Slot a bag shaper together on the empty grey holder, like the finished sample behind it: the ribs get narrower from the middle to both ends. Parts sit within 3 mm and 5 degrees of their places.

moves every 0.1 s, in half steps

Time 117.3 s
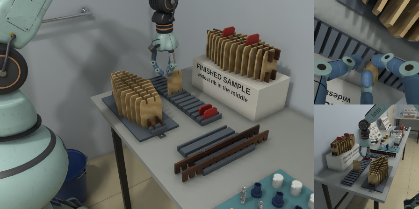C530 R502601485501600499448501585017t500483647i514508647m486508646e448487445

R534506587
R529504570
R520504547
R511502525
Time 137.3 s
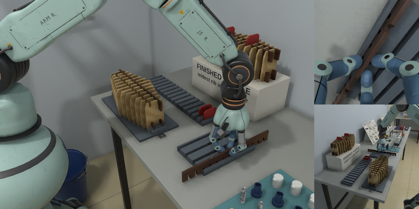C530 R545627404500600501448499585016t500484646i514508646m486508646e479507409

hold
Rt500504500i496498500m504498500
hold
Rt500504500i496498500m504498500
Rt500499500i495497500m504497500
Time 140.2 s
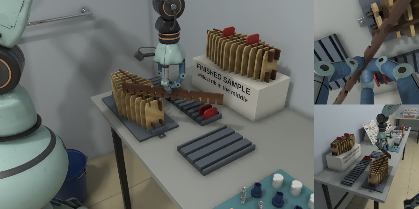C530 R503595442500600499536501593000t500488645i506504645m496504645e441474424

R433500561500538500500
R434498559500536500500
R432500560501538502500
R433500561501538502500
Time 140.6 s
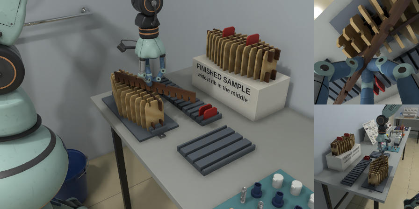C530 R490595454500600499558501581000t500488645i506504645m496504645e433471427

R433500561501538502500
R435500560501538502500
R438500558501536502500
R452508546501526502500
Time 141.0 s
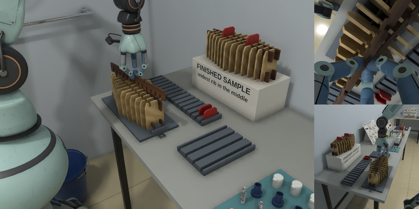C530 R474595469499600499581501559000t500488645i506504645m496504645e428470430

R469516528501516502500
R487512512501508502500
hold
hold
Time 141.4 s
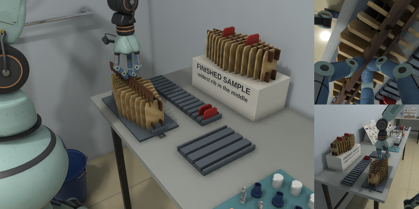C530 R470597473499600500585501553000t500488645i506504645m496504645e427471432

hold
hold
R501514502500502500500
R501526502
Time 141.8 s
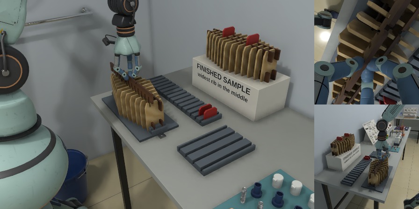C530 R470599473499600500585501552000t500488645i506504645m496504645e428471433

R501528502501502502500
R501524502
R500518500
R500510500
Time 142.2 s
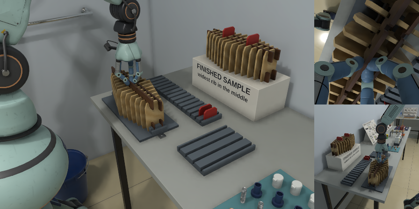C530 R470604473498600500586502551000t500488645i506504645m496504645e431473436

R500506500
R500504500
hold
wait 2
Rt500512493i485491489m515491489
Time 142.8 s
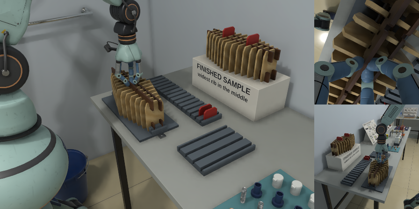C530 R470604473498600500586502551000t500488645i506504645m496504645e432474436

Rt500501500i499500500m501500500
Rt500498500i502501500m498501500
Rt500497500i503502500m497502500
R500502500m498501499
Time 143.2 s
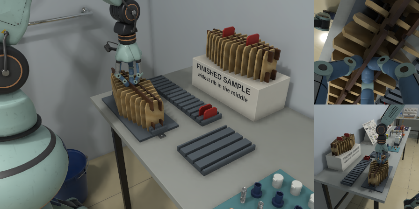C530 R470604473498600500586502551007t500485646i509506646m494506646e432474436

hold
Ri503501500m495502500
Rt500501500m495502501
Ri503501501
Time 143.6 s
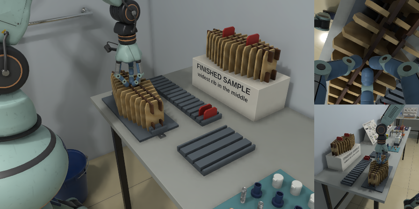C530 R470605473498600500586502551012t500484646i511507645m490507645e432474436

Ri502501501m497501501
Rt500500501i502501501
Rt500499501m498500501
hold
R504490499500496500500m499500500
R514472495500492500500t500498500
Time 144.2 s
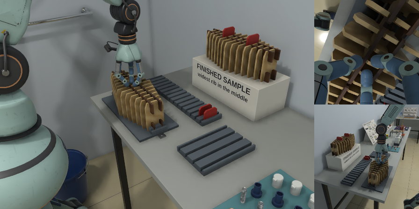C530 R470604473498600500585502552015t500484647i513508646m486508647e431474436

R531468492500484500500t500499500
R553482488502472499500
R565498484500464500500
R570502484499462498500
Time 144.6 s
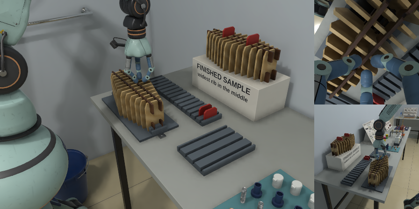C530 R479599471498600501576501565016t500483646i513508646m486508646e434474434

R568500485499462498500
R568500485500460497500
R565500484502462499500
R567500483500462500500
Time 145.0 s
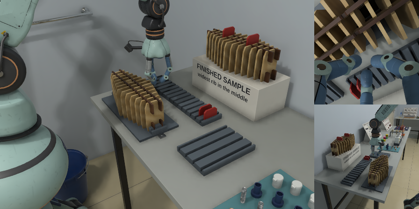C530 R495600467499600500550500586016t500483646i513508646m486508646e442478434

R568500485499462498500
R568502485500462497500
R567502483500464497500
R565500484499464498500
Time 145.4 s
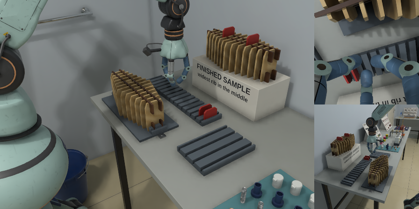C530 R509600464499600500527500596016t500483646i513508646m486508646e450483434

R567502486500462500500
R564508485502462499500
R557516486500462497500
R552522487500462497500
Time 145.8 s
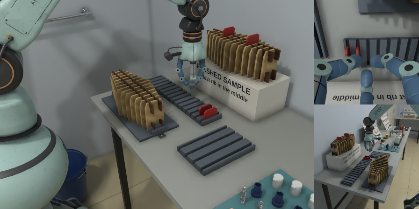C530 R524601460500600500495500600016t500483646i513508646m486508646e458489434

R549528489502462499500
R546536488500462500500
R540544490499462498500
R536550491500462497500
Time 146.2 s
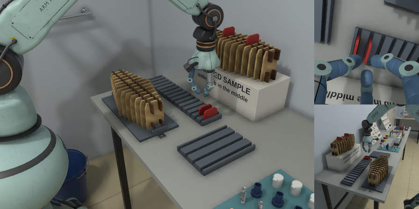C530 R533608458499600500470500595016t500483646i513508646m486508646e466498434

R528548494500466497500
R521540495502474499500
R512526496502484499500
R504512499
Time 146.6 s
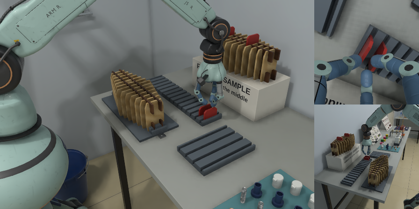C530 R539617456500600500449500586016t500483646i513508646m486508646e471505434

R500502500499498498500
R498500501
hold
R500508500
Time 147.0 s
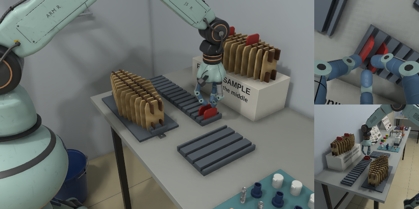C530 R539618457501600500447500585016t500483646i513508646m486508646e471505435

R500520500
R500530500
R500530500
R500522500
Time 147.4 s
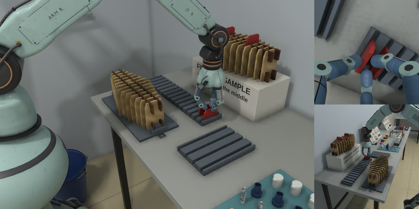C530 R539623456501600500447500585016t500483646i513508646m486508646e473508435

hold
hold
hold
hold
Rt500505500i496498500m504498500
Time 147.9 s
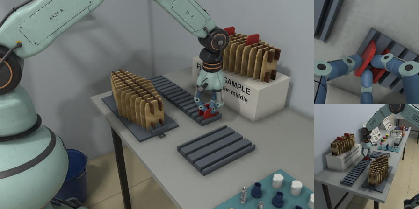C530 R539625457501600500447500585016t500483646i513508646m486508646e473508435

hold
Rt500505500i496498500m504498500
Rt500499500m504497500
Rt500499500i501500500m504497500
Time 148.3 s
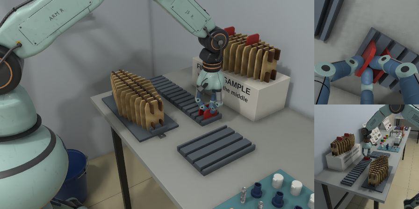C530 R539625456501600500447500585009t500486647i510506647m491506647e473508435

Rm505497500
Rt500507497i494496497m505497497
Rt500515493i484490490m513491490
Rt500521488i476486483m520486482
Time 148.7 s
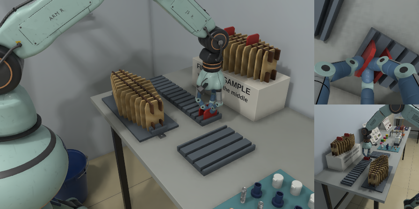C530 R539625456501600500447500585002t500488646i506505645m495505645e473508435

Rt500522487i478486483m521485482
R498484501i478486482
R494452502t500521488m522486482
R479428508
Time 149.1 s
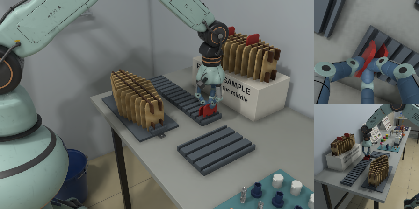C530 R538618457501600500447501585001t500489646i506505645m495505645e472505435

R454416519
R439414525
R435416526
R426422532498500501500
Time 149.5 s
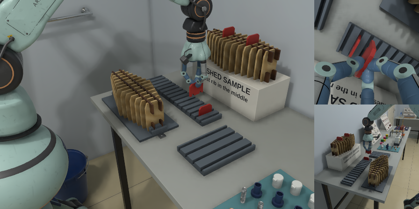C530 R525599462502600500447501585001t500489646i506505645m495505645e459490434

R417440536
R405460540
R399480542498500501500
R398494543t500520488
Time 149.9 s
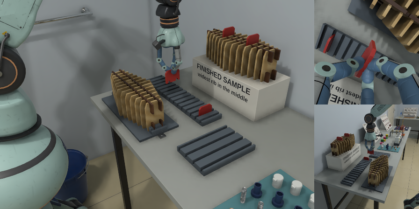C530 R504592471502600499447502585001t500489646i506505645m495505645e444479435

R398500543
R396500544
R398500543500500500500
R398500543
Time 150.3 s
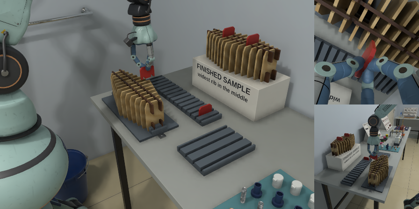C530 R481592481503600499447503585001t500489646i506505645m495505645e433474436

R398500543
R412508535
R437518526498500501500
R465518516
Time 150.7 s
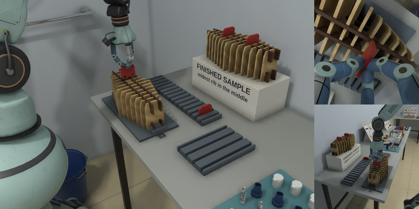C530 R465594488503600498447504585001t500489646i506505645m495505645e426472437

R485510506
hold
hold
R503500500501500502500
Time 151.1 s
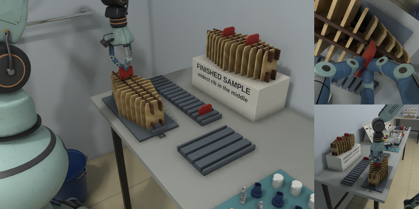C530 R464595488502600498447503585001t500489646i506505645m495505645e426472438

hold
R500500500
R498506501
R500514503498500504500
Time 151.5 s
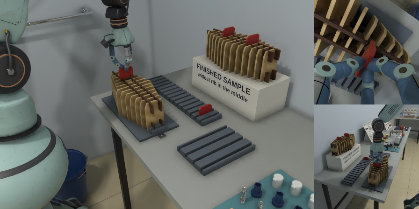C530 R464595488502600498447502585001t500489646i506505645m495505645e426473438

R501518502
R501518502
R499518498
R499514498
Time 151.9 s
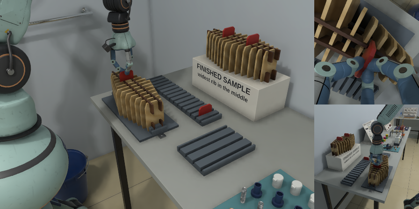C530 R464600488500600497447502585001t500489646i506505645m495505645e428475441

R500508500
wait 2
R500500500
hold
Rt500511495i488492493m512492492
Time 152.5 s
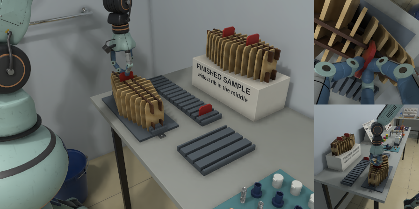C530 R464600489500600497447502585001t500489646i506505645m495505645e429475441

Rt500501500i499500500m501500500
Rt500498500i502501500m498501500
Rt500496499i503502499m497502499
Ri503501499
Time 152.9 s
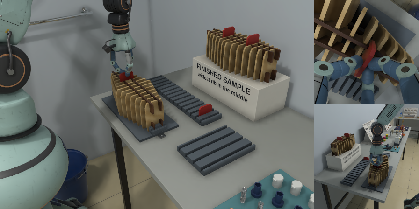C530 R464600489500600497447502585007t500485647i508506645m493506645e429475441

Rm498501500
Rt500500501i503501501m496501501
Ri504501501m495501501
R502484499i504501501
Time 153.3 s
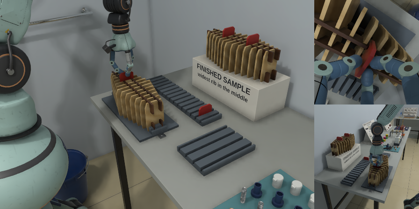C530 R464600489500600497447502585013t500484647i512508645m488508646e429475441

R506456498i503501501m497501501
R531450488t500499500
R568470475i501500501
R595490467
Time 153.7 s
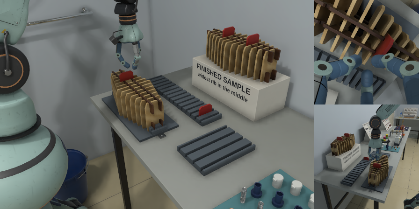C530 R474592485500600498447502585017t500483647i514508646m487508646e428473437

R603498464m499500500
R604500463
R603500464502500499500
R602502463
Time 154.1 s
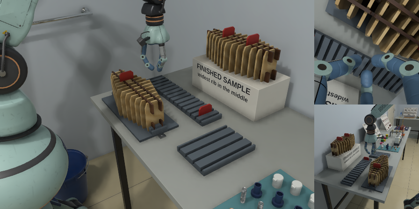C530 R497592477499600498447501585017t500483647i514508647m486508646e439477437

R602502463
R602504463500500497500
R603510464
R595526467
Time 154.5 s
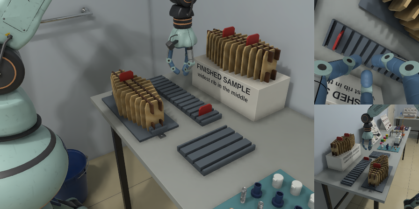C530 R516593469500600499447501585017t500483647i514508647m486508646e451484436

R588550468502502499500
R571570475
R551588482500500497500
R535588490
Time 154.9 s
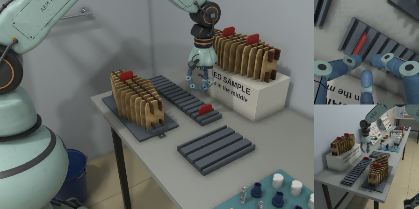C530 R532607463500600499448500585017t500483647i514508647m486508646e465497437

R522574493
R511546495503500498500
R503520498
hold
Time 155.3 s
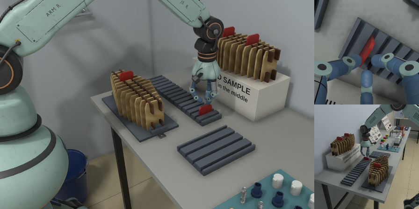C530 R535618462501600501448500585017t500483647i514508647m486508646e470504437

hold
hold
R500514500
R500526500
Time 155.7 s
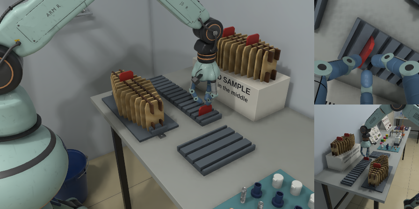C530 R535620462501600501448500585017t500483647i514508647m486508646e470504437

R501532502
R501528502
R500516500
hold
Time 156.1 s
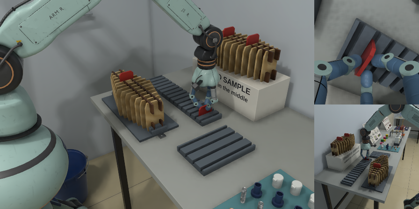C530 R536625462501600501448500585017t500483647i514508647m486508646e472508438

hold
hold
Rt500506500i496498500m504498500
hold
Rt500506500i495497500m504497500
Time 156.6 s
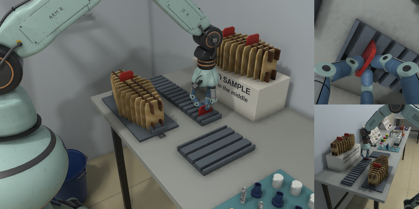C530 R536625462501600501448500585011t500487647i512507647m488507647e472507438

Rt500501500i499499500m504497500
Rt500500499m505497500
Rm505496499
Rt500506497i495496497m505496497
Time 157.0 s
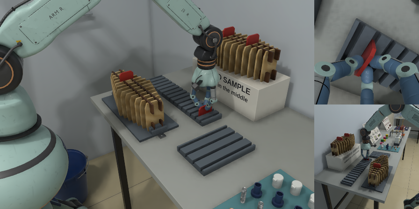C530 R536625462501600501448500585008t500486647i511507647m492505647e472507438

Rt500515493i485491491m513491491
Rt500522488i477486484m520487484
Rt500524486i478485483m522485481
R500496500i480485484m521484482
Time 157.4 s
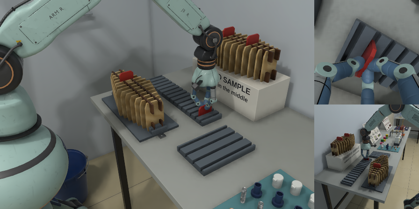C530 R536625462501600501448500585001t500489646i506505645m495505645e472507438

R498472501i481485484
R493446500t500522487
R478424501
R463418500498500501500
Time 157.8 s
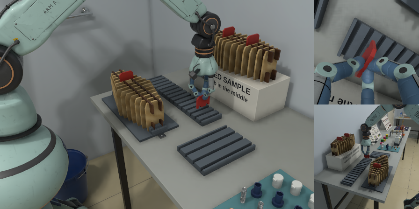C530 R533614463501600501448500585001t500489647i506505645m495505645e467500437

R453412500m520483483
R448418501i479486483m519483483
R436428500497500500500
R421444501
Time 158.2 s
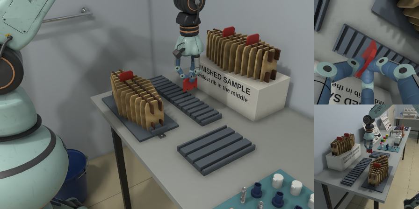C530 R519595463502600499448502585001t500489647i505505645m495505645e454486434

R411464501
R404484501
R400494499498500501500
R400498499
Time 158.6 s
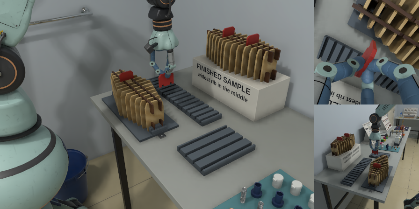C530 R501592463502600499448502585001t500489647i505505645m495505645e439475431

R401500501498500501500
R408502500m519482483
R430512499
R457520499
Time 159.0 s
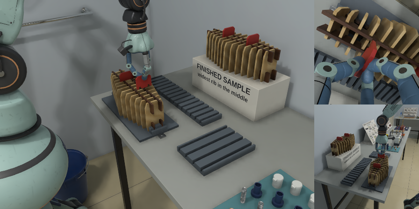C530 R482593463503600498448503585001t500489647i505505645m494505645e429470428

R483516500
hold
R500500500
hold
R500500500m518482483
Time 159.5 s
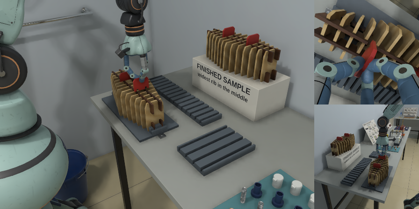C530 R480595463502600498448503585001t500489647i505505645m494505645e429470429

R500508500498494501500
R498518501498490501500
R498520501
R500518500
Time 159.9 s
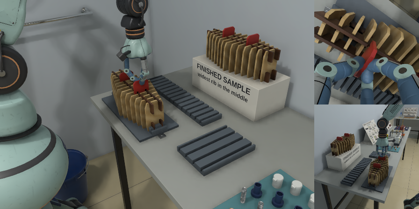C530 R479597463501600497444503583001t500489647i505505644m494504645e430471430

R500516500
R500512500t501523486m517481483
R500506500
hold
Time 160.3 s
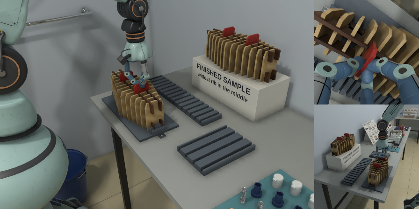C530 R479600463501600498444503583001t500489647i505505644m494504645e432472431

hold
Rt501518490i484489488m514485488
Rt500506497i494496497m505495497
Rt500499500i501500500m499500500
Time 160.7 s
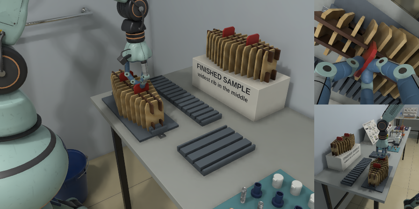C530 R479600463502600498444503583003t500488647i505505645m493505646e432472431

Rt500497500i503501500m498501500
Rt500496499i504502499m496502499
Rt500491499i509504501m491505500
Ri510504502m491505501
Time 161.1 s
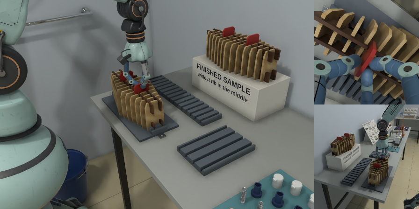C530 R479600463502600498444503583017t500480646i512508645m487508646e432472431

Rt500496500
hold
Rt500501500i502501500m498500500
R500496500
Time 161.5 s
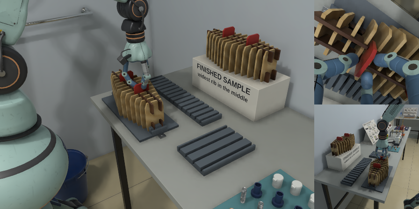C530 R479600463501600498444503583026t500478647i517511646m482510646e432472431

R500472500i501500500
R502446496
R510428480
R523426461500502500500
